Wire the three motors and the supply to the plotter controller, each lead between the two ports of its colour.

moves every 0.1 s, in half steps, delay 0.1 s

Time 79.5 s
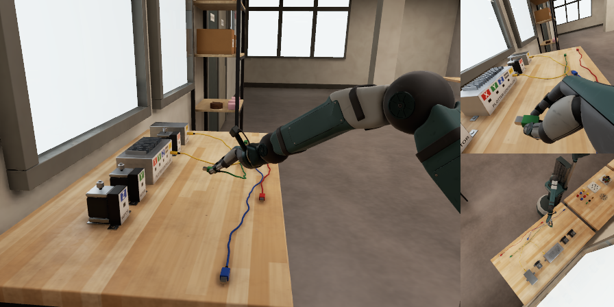C517 R489584494420557519522500597005t514533625i515561626m507545564e572520389

R497498497500500500500 B500500555
B500500551
R503500501 B500500539
B500500520
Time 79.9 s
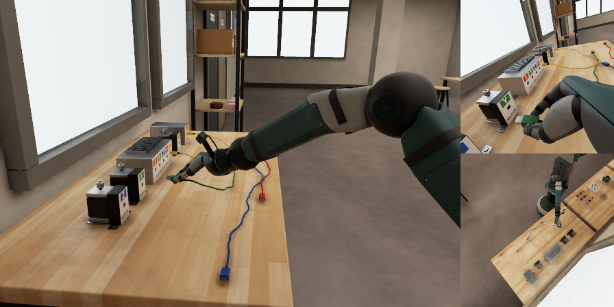C517 R464584473418557505506500600005t514533625i515561626m507545564e562520384

R502500501t502508498m500500501
R503500503
hold
hold
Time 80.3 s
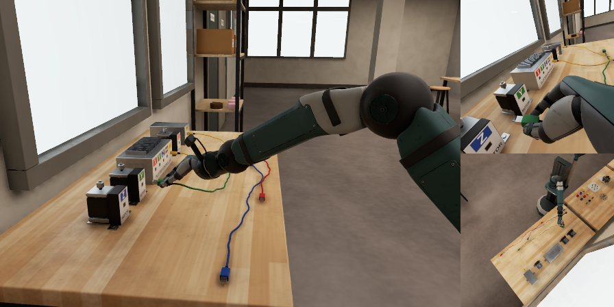C517 R459584468418557503503500600005t515533625i515561626m507545564e560520382

R525498502499502496500
R551498505500504492500
R572496508501504487500
R584496511500504485500
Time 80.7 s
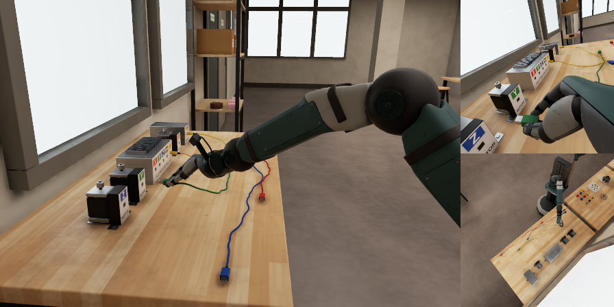C517 R465584469419559504504500600005t515533625i515561626m507545564e563518382

R587496510498506486500i501490497
R585498509498506486500t501510497i502489496
R575498509499506488500t501512497i502488496m500500499
R560498509499504490500t501513496i502487496
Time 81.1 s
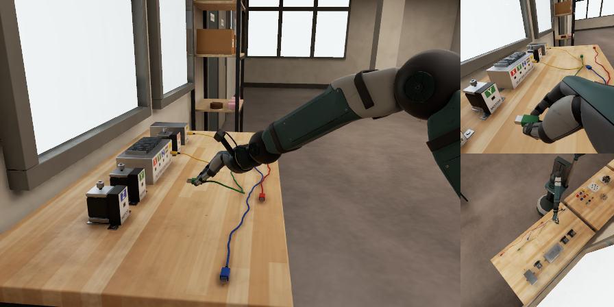C517 R483584471426567506508499600004t515533625i515560626m507545564e572511379

R536500505t502512496i502489496
Rt501508498i501492498
R502500501498500499500
Rm500500501
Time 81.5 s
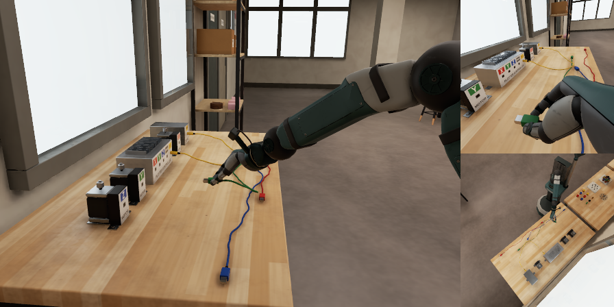C517 R491584472429570508510499599004t516533625i516560626m507545564e575509377

R501500502500500500500
hold
R500500500
hold
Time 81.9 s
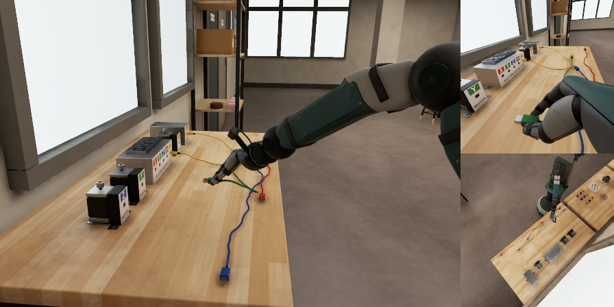C517 R491584472429570507510500599005t516533625i515560626m507545564e575509377

B504500491
B510500479
R503502503 B512500472
B508500480
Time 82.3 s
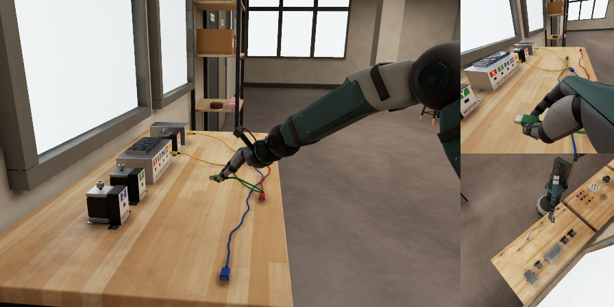C517 R497584479430570510514500599005t516533625i515560626m507545564e577509380

R499498496 B503500498
B500500521
R497500499 B500500541
B500500554
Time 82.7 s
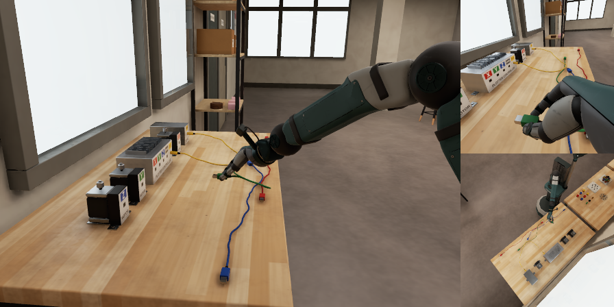C517 R495584479430570509512500599005t516533625i515560626m507545564e577509382

B500500560
R500498500 B500500558
B500500549
B500500533
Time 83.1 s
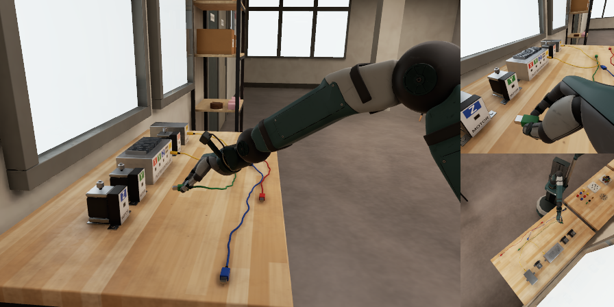C517 R473584460429570498497500600005t516533625i515560626m507545564e569509377

R502500502 B500500514
R504500504
hold
hold
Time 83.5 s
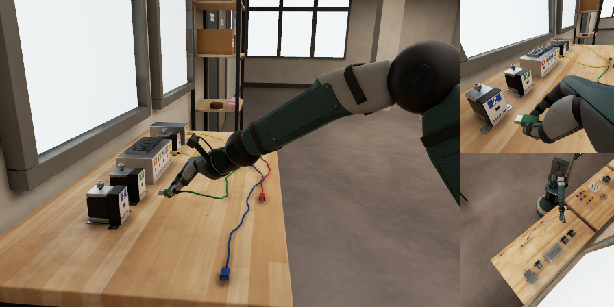C517 R466584453429570494491500600005t516533625i515560626m507545564e566509375

hold
hold
E492500
E469500
E435500
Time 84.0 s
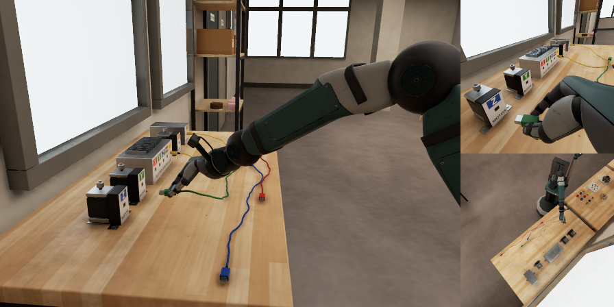C517 R466584453429570494491500600005t516533625i515560626m507545564e566509375

E403500
E382500
E378500
E391500
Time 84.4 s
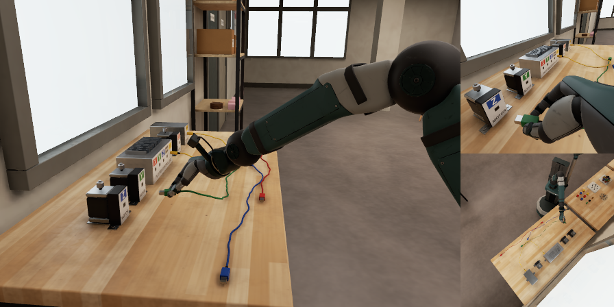C517 R466584453429570494491500600005t516533625i515560626m507545564e566509375

E420500
hold
hold
hold
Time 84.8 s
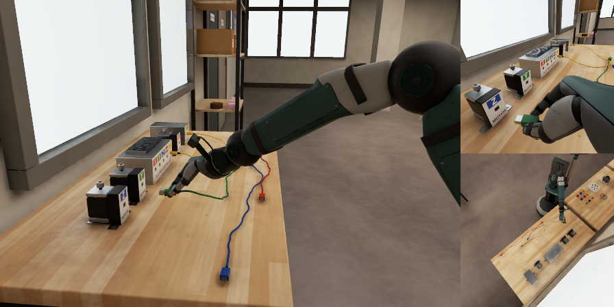C517 R466584453429570494491500600005t516533625i515560626m507545564e566509375

hold
hold
hold
hold
R500506527499504501500
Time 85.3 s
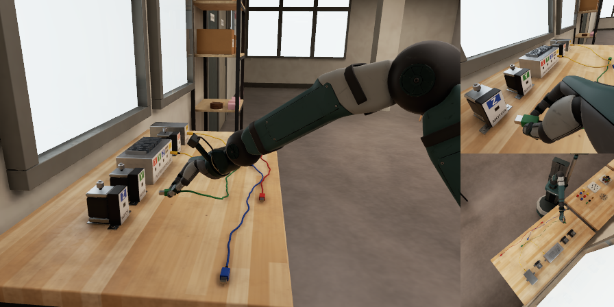C517 R466584453429570494491500600005t516533625i515560626m507545564e566509375

R500514554497510503500
R501522576496514504500
R502522588496516507500
R502524593496516507500t500509498i502491497
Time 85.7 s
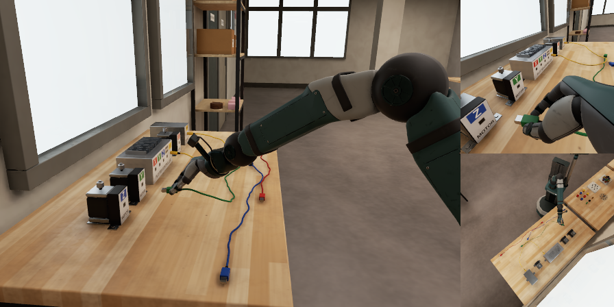C517 R465587465427569498499502600005t516533625i515560626m507545564e563513380

R502524596496516507500t500510497i502489496
R502524593496514507500t500512497i502488496m500500499
R502524588497512506500t501514496i502487496
R487522571499508504500t501515495i502486495
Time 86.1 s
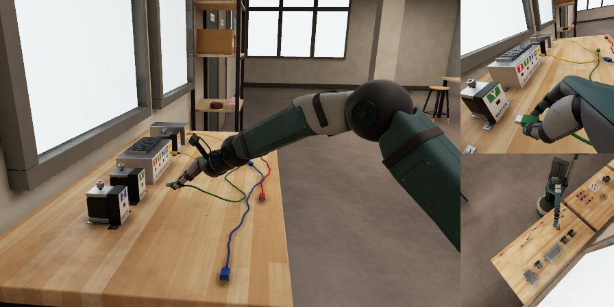C517 R465592485424565503509506599005t515533625i516559626m507545564e558524392

R471518550499504504500t501516495i502485495
R463514526m500500499
R465508512501498501500
R480504504t501513496i503487495
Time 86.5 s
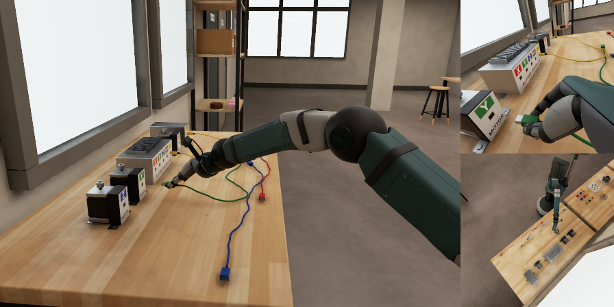C517 R458596494423563504511507599004t515533625i516560626m507545563e553535399

R493502502t500509497i501491497
R500498500t500508498i501492498
Rm500500501
hold
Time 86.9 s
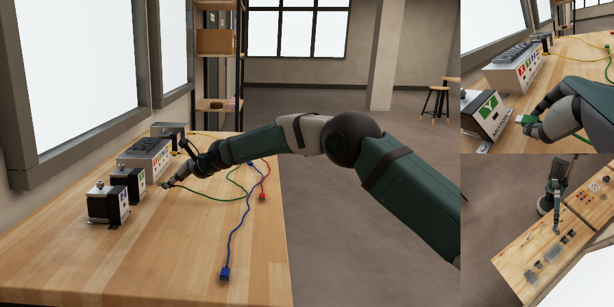C517 R456596494423563504511507599005t515533625i515560626m507545563e552538400

R500500500500500500500m499500502
R490500502
R470502503499498501500
R459504503497498503500
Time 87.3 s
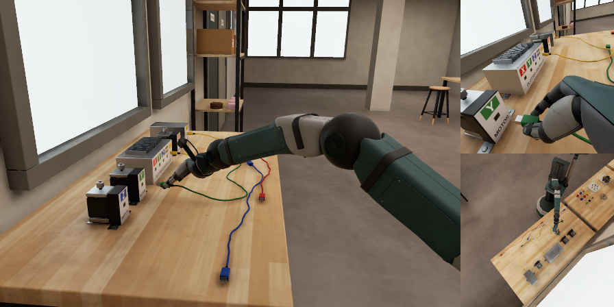C517 R455596495423563504510507599005t515533625i515560626m506545564e551538400

R461502505
R473500503499500501500t501509497
R487500499499500501500
hold
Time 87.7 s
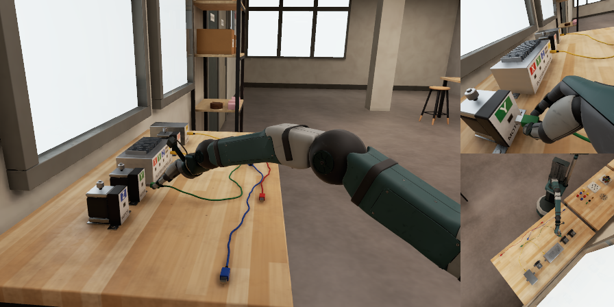C517 R448597495422562502509508599005t515533625i515560626m506545565e547546402

Rt500508498
hold
R499498501
R492498503
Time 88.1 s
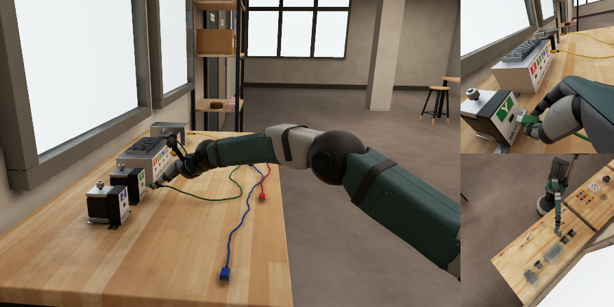C517 R447597495421562502509509599005t515533625i515560626m506545565e547546402

R487500502500498500500
R489502501
R493500502
R496498502
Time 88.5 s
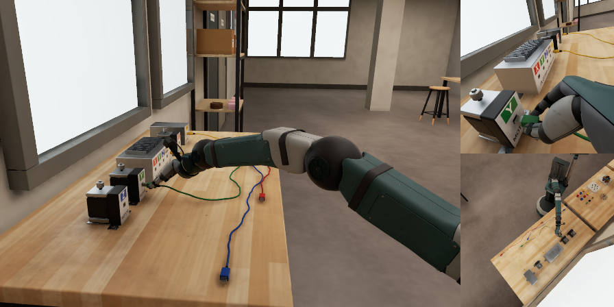C517 R445597495422562501509509599005t515533625i515560626m506545565e546549402

R494500500500502506500
R497502497498508517500
R498502496498512526500t502509498
R496502496499512528500t503510497i502489496m500500499
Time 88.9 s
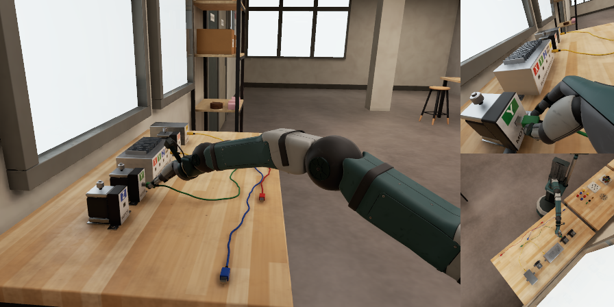C517 R444597496417555504512510599005t514533625i515560626m506545565e546549402

R494502497497510530500t503512497i502488496
R494504497497510530500t503513496i502487495
R494502497498508523500t503515495i502487495m500500499
R496500499499504513500t504517495i502485495
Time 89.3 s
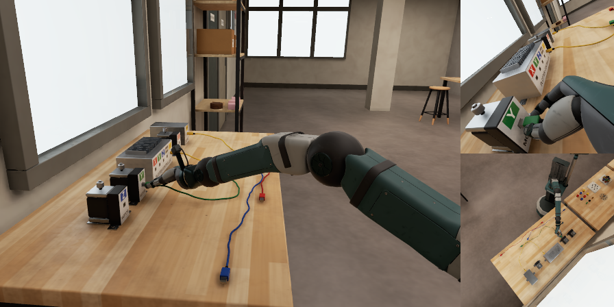C517 R444597495408537510516515598004t514533625i516559625m506545564e546547401

R496498499t503516495
hold
hold
R494496500t504524492i504478491
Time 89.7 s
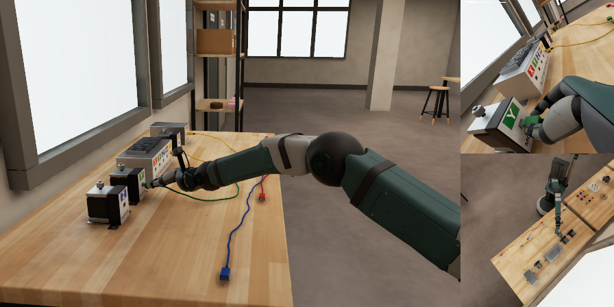C517 R444597495407534511517516597004t513533624i516559626m506545563e546547401

R493494499t506532486i506470485
R486496498500498500500
R481496497t507532486i506469485
R480498498
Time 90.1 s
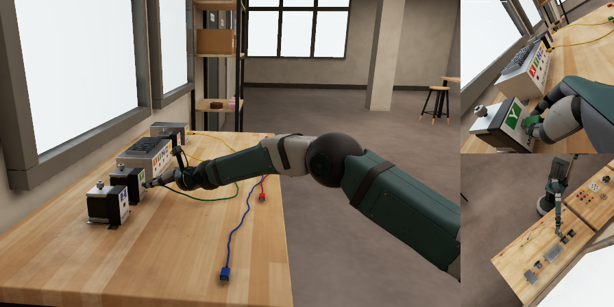C517 R443596495407535510516516597003t512534624i516559626m506545563e546547401

R477496495501498501500
R471498493
R468500493500496500500
hold
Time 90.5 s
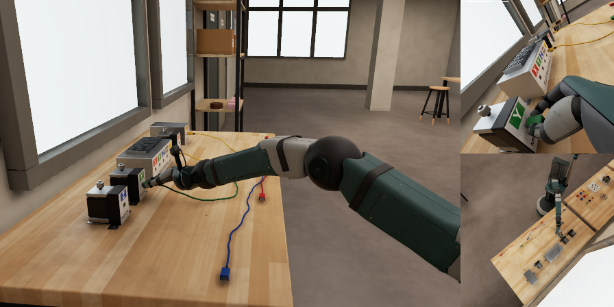C517 R441596495407534510516516597002t509536623i516560626m506545563e545549401

R481504494
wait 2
R484504494501498501500t512542476i509457472
R488504495t514549468i512451464
R491502495500500500500t514549467i512451463
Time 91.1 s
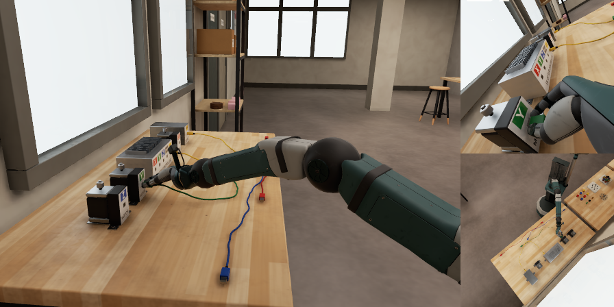C517 R440595495407534509515516598001t509536623i516560626m506545563e544550401

R496502496t514548468
R497504497t511536480i508459476m500500502
Rt508511496i503482493m500497505
R496502499t506491501i499501499m500499509
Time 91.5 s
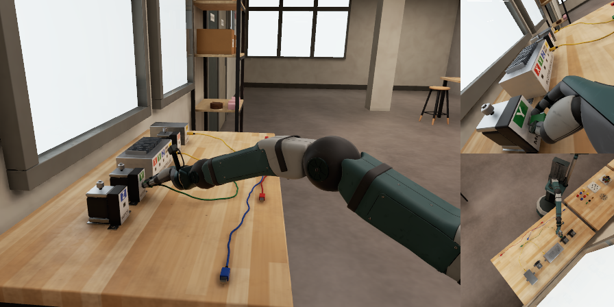C517 R440595494407534509516516598000t509539623i516562626m506545563e545549401

R496502499t506489502i499504500m500500509
Rt506489502i498504500m500501507
Rt504492501i499503500m500501505
R496500496t504493501i500501500m500501505
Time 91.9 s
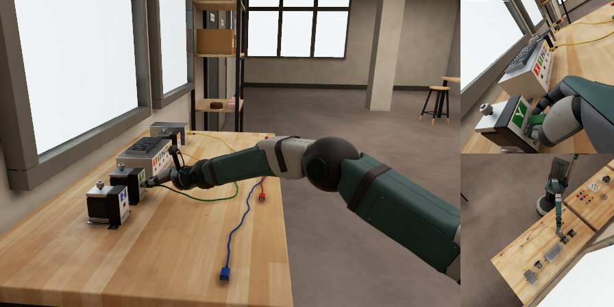C517 R440596495407535509516516598009t514531624i515566626m506543572e545549401

R497502497
R507504498506498497500i500499500
R518506501511498494500
R528506501514498494500t499500500
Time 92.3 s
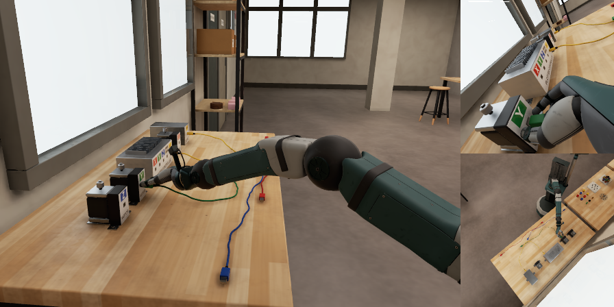C517 R441596494407535509515514598015t517525625i515567626m506544576e545548401

R530506500514498494500t498503500
R527504500512498492500m500500499
R524504500510498492500
R514502499507498495500m499500498
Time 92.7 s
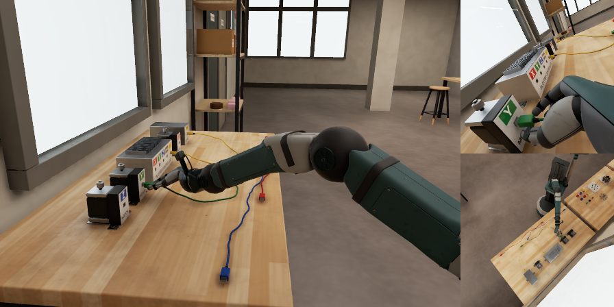C517 R446597494408539511514504599014t516526625i515566625m506544577e547544401

Rt499501500
Rm500500498
hold
R501498501
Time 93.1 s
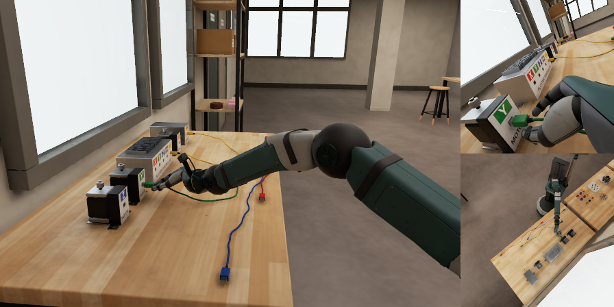C517 R449597494410541512513500599012t515528625i515565625m506544575e548543401

R503500503
R504500504t500506500i500495500
R503500503500500500500
Rt500506500i501495500
Rt500506500i501494500
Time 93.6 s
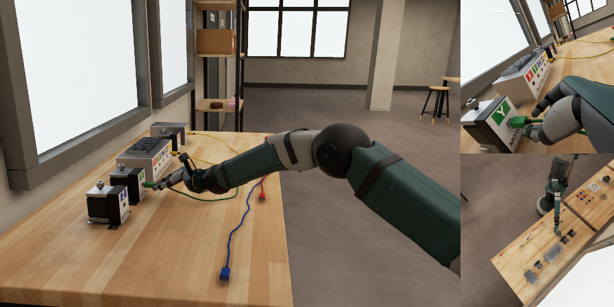C517 R449597495410541512514500599007t515531625i515562626m506544574e548543401

Rt500502499i500498499
Rt501514495i502487495m500500499
Rt503526488i505475488m500500497
R496500499t505536481i507467481
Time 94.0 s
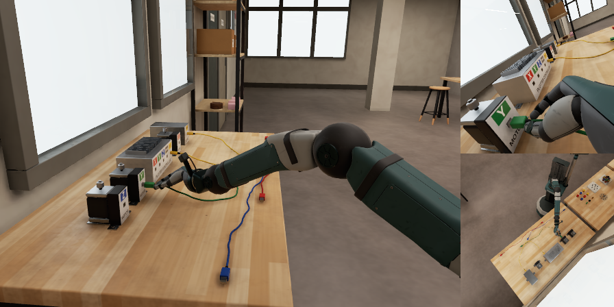C517 R449597495410541512514500599000t515536624i516557625m506544574e548543401

R491498498t506543473i509461473m500500497
R488498495500498500500t506541474i509462474m500500497
R484498494t505538477i508464476m500500497
R480500493t504534481i507466480m500500497
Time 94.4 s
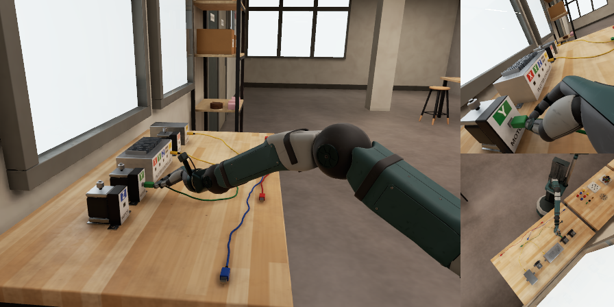C517 R449597495410541512513500599000t516540623i516555624m506544570e548543401

R477500493500498500500t504531484i507469483m500500497
R474500493t503528486i506472485m500500497
R470500492501496501500t503525488i505475488m500500497
R471504493t502523490i504477490m500500497
